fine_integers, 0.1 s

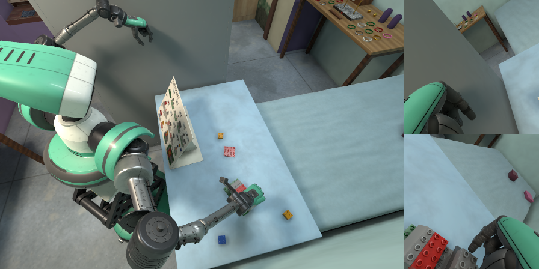R 225 -620 827, 1 -2 -100, 92 -40 2, 22, tips 15 21 124, 15 71 125, 7 45 63, -10 43 56, -22 41 51. L 559 146 1151, 11 -4 -99, -86 50 -11, 14, tips 15 -27 124, 15 -67 125, 7 -43 74, -10 -40 66, -21 -39 60. Base. Camera -54 -570 1697, 44 29 -85, 52 -85 -3
22459,-62001,82736,26050,17084,-76,2208,1511,2081,12425,1503,7106,12531,675,4472,6316,-987,4255,5629,-2175,4143,5139,55925,14574,115129,-15358,26528,-1377,1371,1498,-2661,12426,1513,-6715,12509,652,-4349,7367,-968,-4026,6614,-2103,-3888,5955,0,0,0

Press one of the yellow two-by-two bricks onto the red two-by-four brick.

22684,-63209,85303,26703,16050,-93,3904,1514,959,12423,1503,8406,12531,675,4401,6851,-987,4055,6329,-2075,3943,5739,55937,14587,115099,-15358,26531,-1377,1357,1508,-2650,12427,1504,-6727,12515,646,-4361,7389,-978,-4058,6540,-2117,-3935,5919,-1,6,2
